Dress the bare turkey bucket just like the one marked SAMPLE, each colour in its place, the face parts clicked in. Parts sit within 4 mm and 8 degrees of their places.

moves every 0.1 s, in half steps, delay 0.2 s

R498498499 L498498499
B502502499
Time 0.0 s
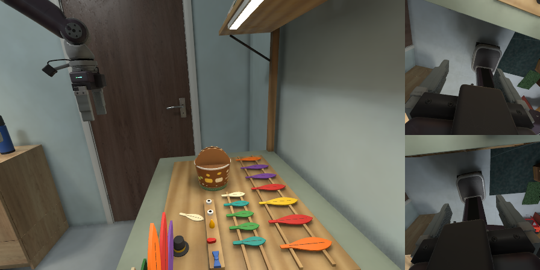C518 R417522309501600500514500401094e365430278 L416527396499600500515500401094e362433373

B508508498
B515517496
B523525494
B530533493
B536539491
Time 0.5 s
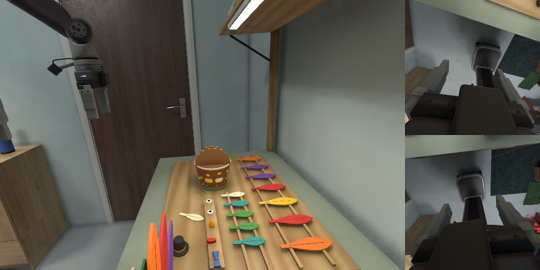C518 R420522313501600501513500401094e368430282 L419526399499600501514501401094e365433377

B540544490
B544547489
B545548489
B546549489
B544547489
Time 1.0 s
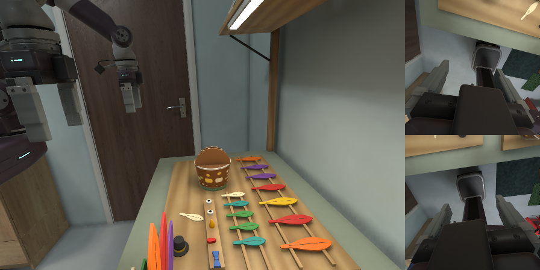C518 R438522336501600500510500400094e383430304 L440527422499600500510500401094e383433399

B542545489
B538541490
B533536492
B527529493
B519521495
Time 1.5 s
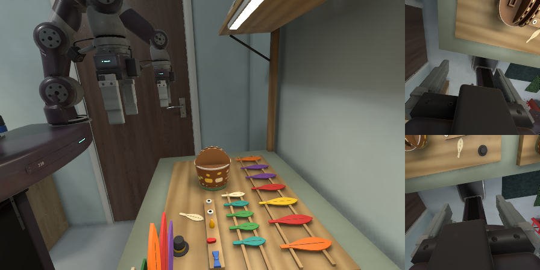C518 R458522359501600500506500400094e402430329 L464527445499600500506500400094e406433424

B511513497
hold
hold
hold
hold
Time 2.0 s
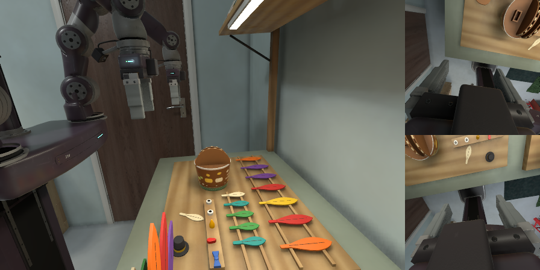C518 R464522366501600500505500400094e409430339 L471527452499600500505500400094e415433434

hold
hold
hold
hold
hold
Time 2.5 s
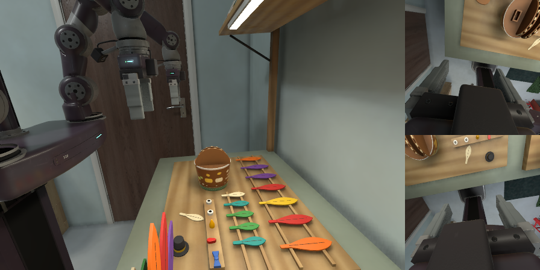C518 R464522365501600500505500400094e410430339 L471527452499600500505500400094e415434434

R499494498 L499492498
R498480500e500482500 L498480500e500482500
R498464500e500464500 L498464500e500464500
R498452500e500454500 L498452500e500454500
R496448499e498456500 L496446499e498456500
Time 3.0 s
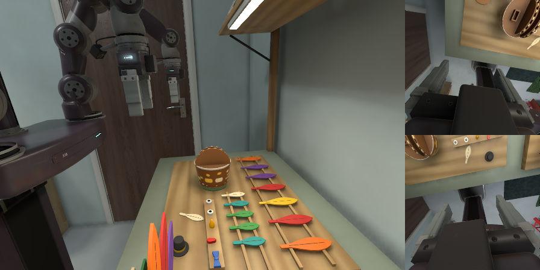C518 R464519365501600500505500400094e409429339 L471524452499600500505500400094e415432434

R498448500e496456499 L498448500e498456500
R499454498e500458500 L499456498e500458500
R499458498e500458500 L499458498e502458500
R498458500e500458500 L498456500e500458500
R498462500e502460500 L498462500e502460500
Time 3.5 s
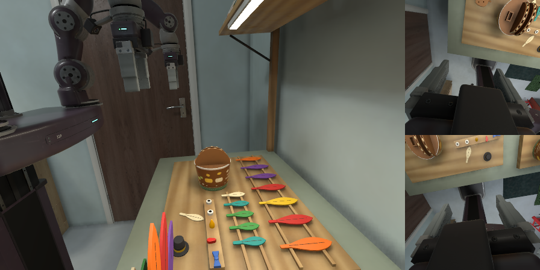C518 R464506365501600500505500400094e409417339 L471511452499600500505500400094e415420434

R496476499e505466503 L498476500e506466501
hold
hold
hold
hold
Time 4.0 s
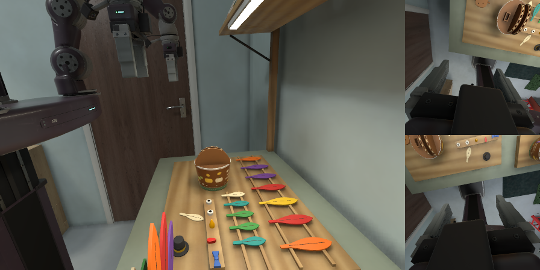C518 R464500365501600500505500400094e410408339 L471505452499600500505500400094e416411434

L497496497
L500502492500500500468
L511516482
L523532466
L535550449500502500500
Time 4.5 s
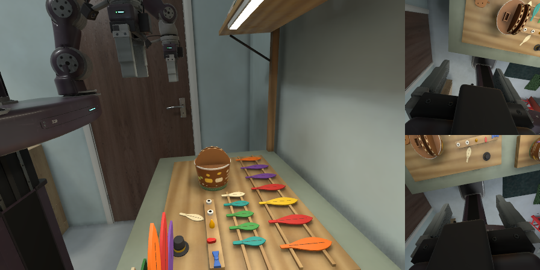C518 R464500365501600500505500400094e409408339 L472506451499600500505500400076e416412434

L542560438500504498500
L545564435500506498500
R499498498 L545566433499508498500
L547568433499508498500
L545568433
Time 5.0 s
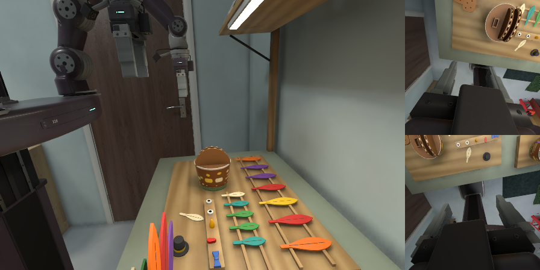C518 R464500365501600500505500400094e409408339 L482521437498600501502501400062e429418431

L545568433499504498500
L545570435
L544572437499502498500
L544572439
L541576442499498496500
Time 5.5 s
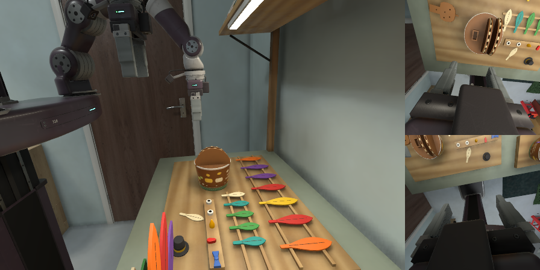C518 R464500365501600500505500400094e409408339 L495540419498600501498501400062e446432423

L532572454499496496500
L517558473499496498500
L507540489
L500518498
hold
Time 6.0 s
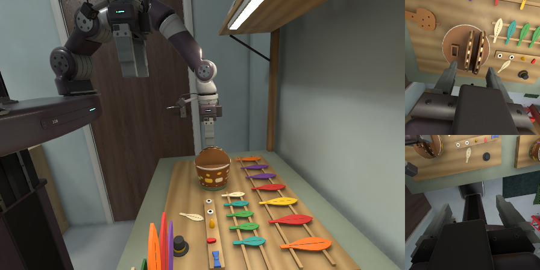C518 R464500365501600500505500400094e409408339 L503558408499600501500501400062e457449415

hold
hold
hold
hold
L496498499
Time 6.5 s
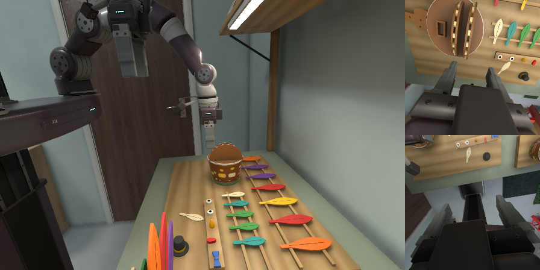C518 R464500365501600500505500400094e409408339 L503560408500600500500500400062e458450415

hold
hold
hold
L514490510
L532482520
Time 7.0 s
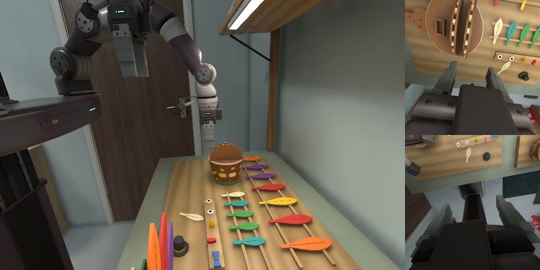C518 R464500365501600500505500400094e409408339 L503560408500600500500500400062e458450415

L552476531
L565478539
L548502530500502498500
L523524516
L505522505
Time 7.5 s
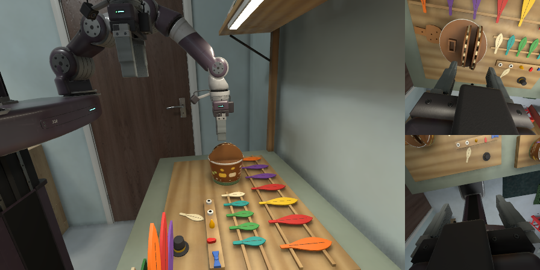C518 R464500365501600500505500400094e409408339 L515555415500600500500500400062e461454419

hold
hold
hold
L502512500
L504528501498500501500
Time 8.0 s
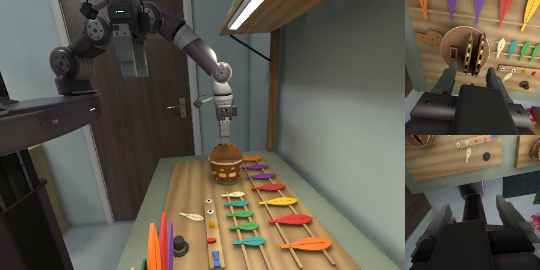C518 R464500365501600500505500400094e409408339 L517559416500600500499500400062e463458420

L504536501
L500536500
L498526500
L496514499500502498460
L498504500500502498460
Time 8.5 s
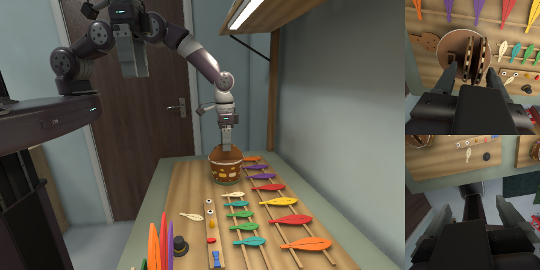C518 R464500365501600500505500400094e409408339 L518567416499600499499499400062e465464420

L498500500500500500460
L498500500500498500490
L498496501500498500490
L496482501500494500490
L494466501500484500500
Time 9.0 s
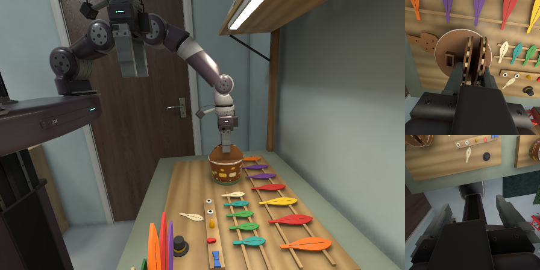C518 R464500365501600500505500400094e409408339 L518568416500600500499500400039e465466420

L486458497500464500500
L472458495500446500500
L460468494500438500500
L456476493500436500500
L452484492502436500500
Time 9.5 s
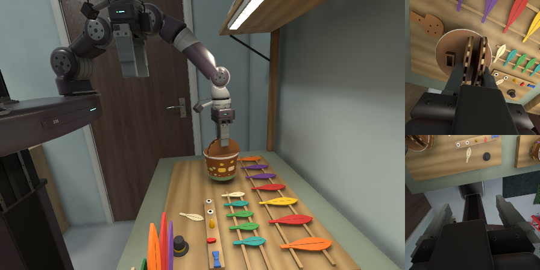C518 R464500365501600500505500400094e409408339 L514562416500600499530499405039e463459420

L452488494502436500500
L448492493500436502500
L449492491500436502500
L449494491501436502500
L448496493501434502500
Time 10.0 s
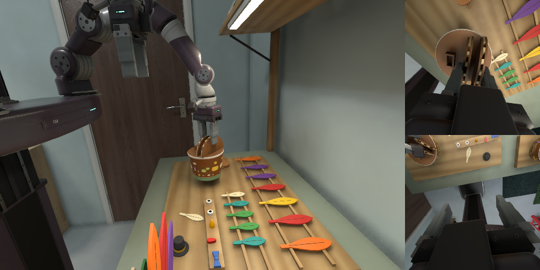C518 R464500365501600500505500400094e409408339 L501560414501600499579499439039e457449419

L450500494500434502500
L452504494500436502500
L456510495501436502500
L464516495501440502500
L478522497500456502500
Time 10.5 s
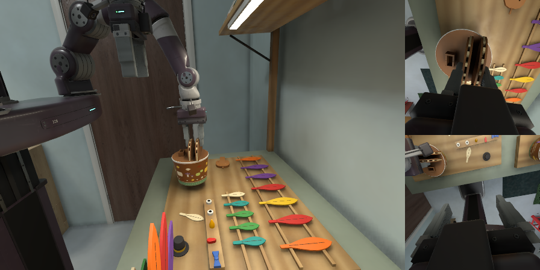C518 R464500365501600500505500400094e409408339 L489562412501600499600499496039e453444417

L488524499500474502500
L496512501501488502500
L496500499
L497492497500500500500
L496492499
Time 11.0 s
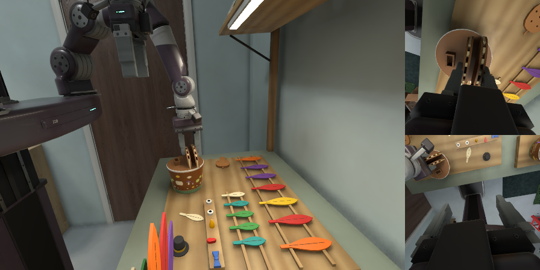C518 R464500365501600500505500400094e409408339 L485568412500600500597500525039e454448416

hold
L498496500
L498500500
L498500500
hold
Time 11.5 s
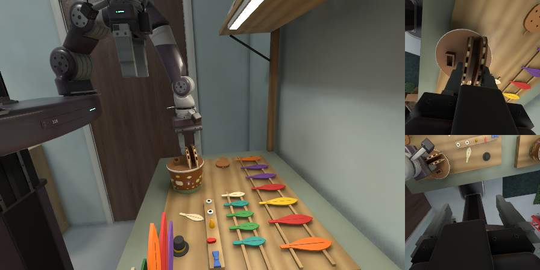C518 R464500365501600500505500400094e409408339 L485568411500600500597500525039e454448416

L498498500
hold
L496494499
hold
L498494500
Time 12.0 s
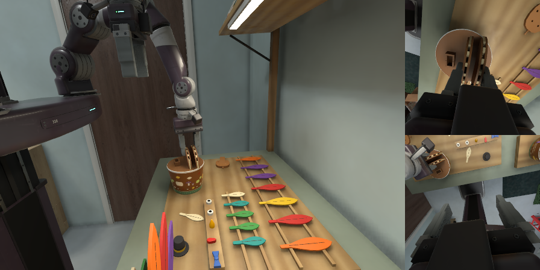C518 R464500365501600500505500400094e409408339 L485568411500600500597500525039e454449416

hold
hold
hold
L498498500500500500517
hold
hold
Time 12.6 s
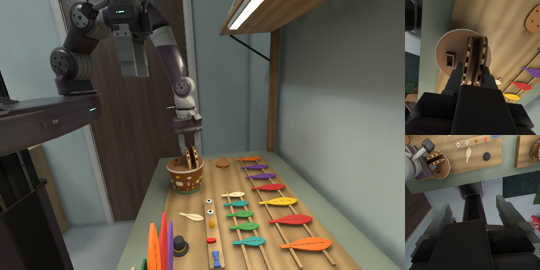C518 R464500365501600500505500400094e409408339 L485568411500600500597500525039e454448416

hold
L498490501
L498464501
L498446501500506500500
L498444501500524500500
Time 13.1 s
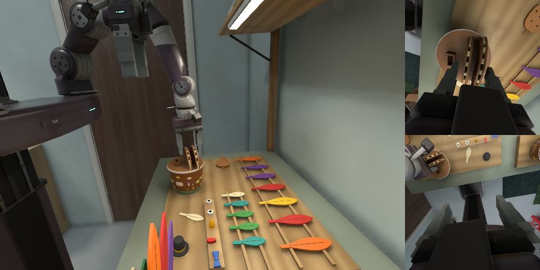C518 R464500365501600500505500400094e409408339 L485567412500600500597500525056e454448416

L501456506500542500528
L509478513500556500500
L516496518500564500500
L519508523500568500500
L518512527500566500500
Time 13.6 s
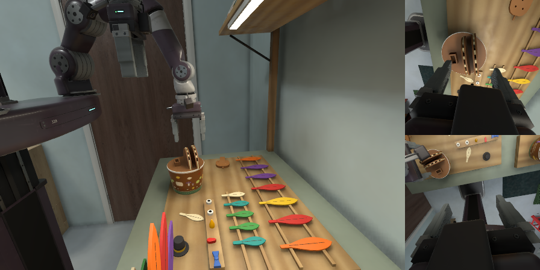C518 R464500365501600500505500400094e409408339 L487556413500600500600500491084e450440418

L519514530502566499500
L521516530500566498500
L521520530500566498500
L523522530500566498500
L523524532502568499500
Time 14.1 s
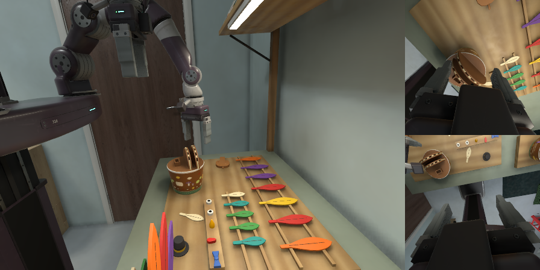C518 R464500365501600500505500400094e409408339 L493560421500600499576500435084e454444422

L523524532502566499500
L525524533500566498500
L523524530500566498500
L523526532502566499500
L523528532502566499500
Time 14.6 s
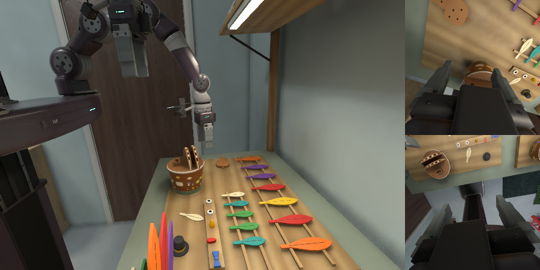C518 R464500365501600500505500400094e409408339 L499567430500600499524499403084e458453428

L525528531500566498500
L523526530500566498500
L523526530500566498500
L523528530502566499500
L521528530502566499500
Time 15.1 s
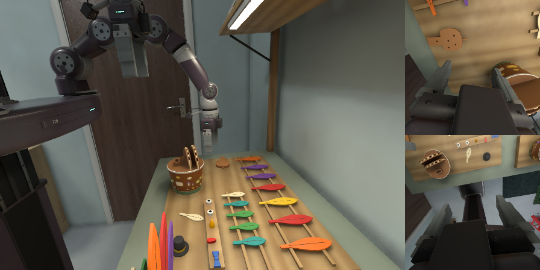C518 R464500365501600500505500400094e409408339 L506575438500600499462499407084e463463433

L522528528500566498500
L520528528500566498500
L520528526500568498500
L517528523502566499500
L516528520503566497500
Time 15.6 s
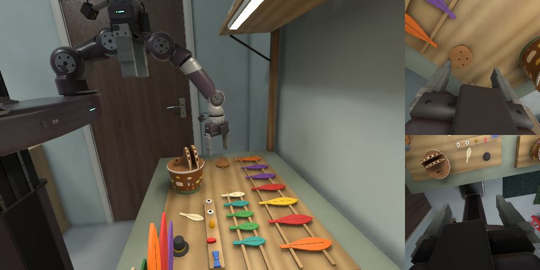C518 R464500365501600500505500400094e409408339 L513583446499600499415499447084e465474438

L512528517501566496500
L509528513500558498500
L503530505500540498500
L500526500500522498500
L498512500
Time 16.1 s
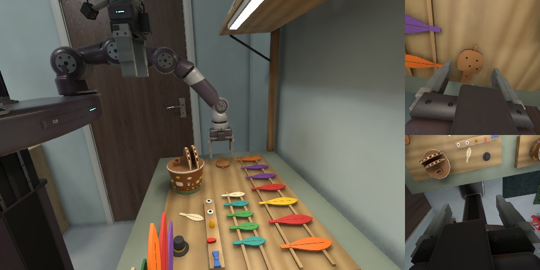C518 R464500365501600500505500400094e409408339 L516592451500600499400500501084e466486441

hold
hold
hold
hold
L500508498502502500500
L501520496
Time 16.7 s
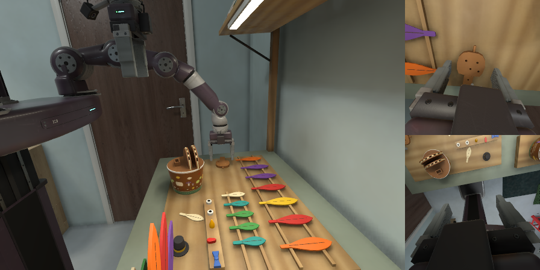C518 R464500365501600500505500400094e409408339 L516594451500600499400500507084e466490441

L499524496
L500522498
L500516500
L498510500
hold
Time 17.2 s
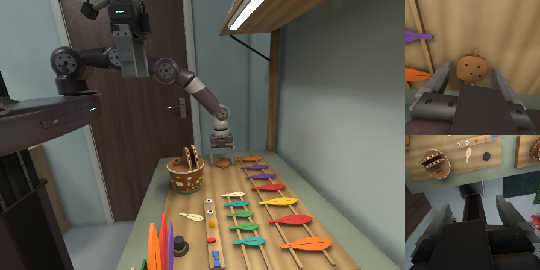C518 R464500365501600500505500400094e409408339 L517599451500600500400500508084e466496441

hold
L499498498500500500460
L498498500500500500460
L498498500500500500460
L496496499500500500490
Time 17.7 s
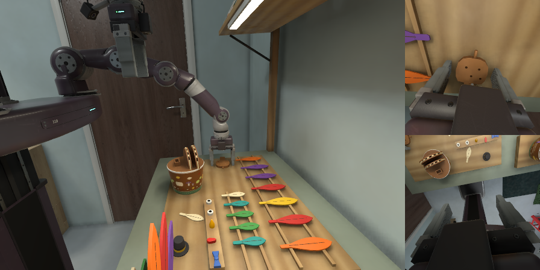C518 R464500365501600500505500400094e409408339 L517601451500600500400500508082e466498441

L496492499500500500490
L494476499500500500490
L486458497500498500500
L454454493500496500500
L416462490500494500500
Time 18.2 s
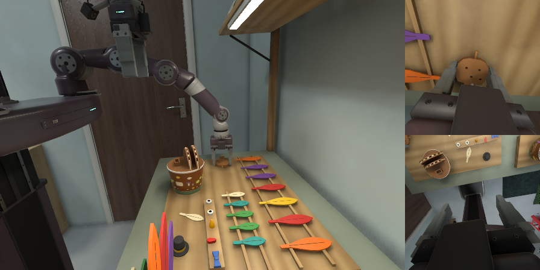C518 R464500365501600500505500400094e409408339 L517599451500600500400500508062e466495441

L392476488500492502500
L386488486500492502500
L386496486501492502500
L385504488501492502500
L388514487500492502500
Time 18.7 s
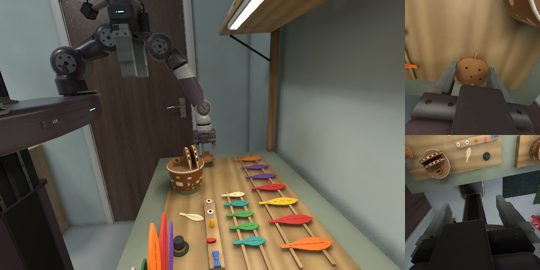C518 R464500365501600500505500400094e409408339 L496591448501600500400501503062e462473441

L400524488500492502500
L432536491
L468540496500498502500
L490526500
L498508500
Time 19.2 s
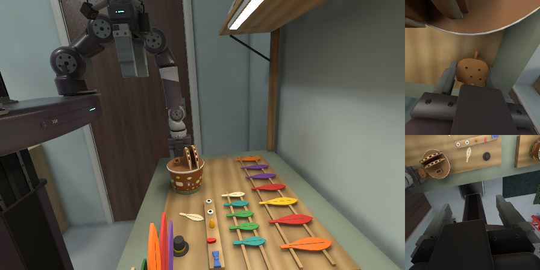C518 R464500365501600500505500400094e409408339 L471597445500600500400500496062e458471442

hold
hold
hold
hold
L498500500
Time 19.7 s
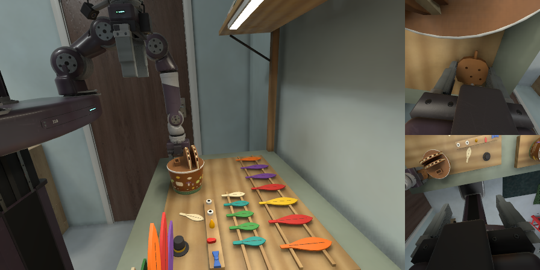C518 R464500365501600500505500400094e409408339 L470600445500600500400500496062e459474442

L498502500
L498502500
L498502500
L499502498
L498498500
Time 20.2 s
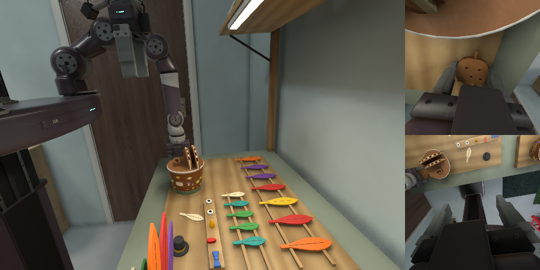C518 R464500365501600500505500400094e409408339 L469601445500600500400500496062e459475442

hold
hold
hold
hold
hold
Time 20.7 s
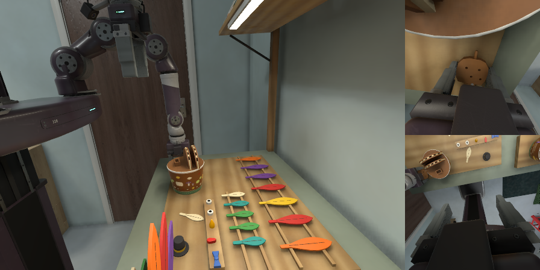C518 R464500365501600500505500400094e409408339 L469601445500600500400500496062e459475442

L499498498500500500518
hold
R499500498500500500460
R501506496500490500460 L498482500500498500500
R506516493500476500460 L498460501500496500500
R518542486500462500500 L485448521500478500500
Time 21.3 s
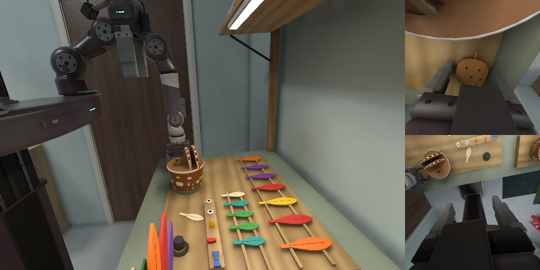C518 R464500365501600500506500400064e409408339 L469601445499600500400499495080e459475442

R532572477500452500500 L470444546500454500500
R542590473500450500500 L457442564500442500500
R544596472500454498500 L448438568500438500460
R542596471500456498500 L445434565500436500460
R543594469500458498500 L444430558500436500460
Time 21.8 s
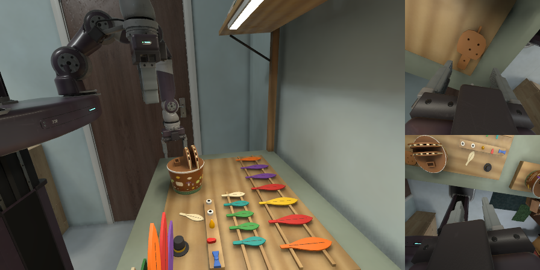C518 R472517360499600500542500409039e421412342 L463586455500600500407500463080e453462449

R543594467501458496500e549530504 L444426550500436502484e437434530
R543596467501458496500e578562501 L446420544500436502500
R545598470500458498500 L452414536500436502500
R545598470500458498500 L460408527500438502500
R543596469500458498500 L473408518500438502500
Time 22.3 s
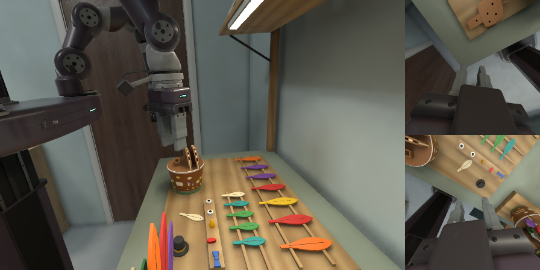C518 R484543353499600500574501433039e442427344 L449567469501600500444501417024e437444459

R543596469499456498500 L485404513500436500500
R542596471499454496500 L504410516498436500500
R540598471501452496500 L523420522498436501500
R539596475500450498500 L542438539498438501500
R536596478500448498500 L555456553500440502500
